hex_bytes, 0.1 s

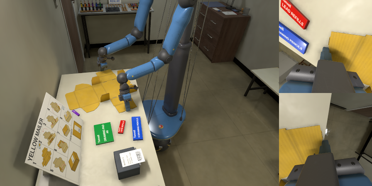R -316 914 1382, -18 94 31, -49 -35 80, 0. L -65 914 897, 15 94 -32, -37 35 86, 0. Base. Camera 929, 1 65 76, 100 -2 0

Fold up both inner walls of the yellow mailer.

7F38147AA80F968820FFF7FB7E67AE81594E7E6FFF800800800
